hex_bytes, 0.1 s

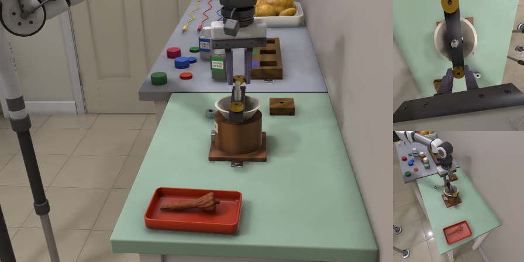R 74 373 999, 0 100 0, -100 0 0, 26. Camera 512, -2 44 90, 100 5 0

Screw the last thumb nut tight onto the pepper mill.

7FE80080E800800800FC8
